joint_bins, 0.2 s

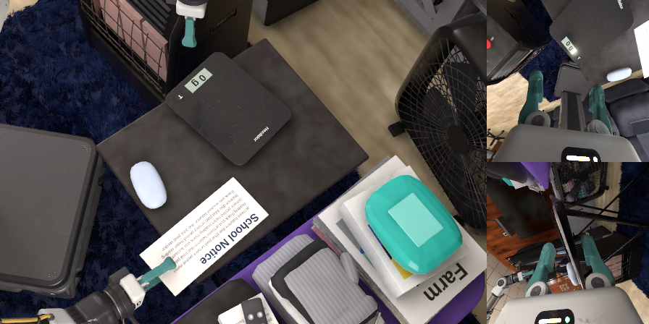R joints 75 123 50 71 18 39 -59, 489 -199 654, 68 70 -21, -15 -15 -98, 40. L joints 3 34 0 105 0 41 -4, 473 204 887, 0 0 -100, 0 -100 0, 72. Torso joints 628. Camera 592 -464 1929, 1 37 -93, 99 15 7

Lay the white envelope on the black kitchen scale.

128 128 128 128 128 127 128 0 128 128 128 128 128 128 128 255 128
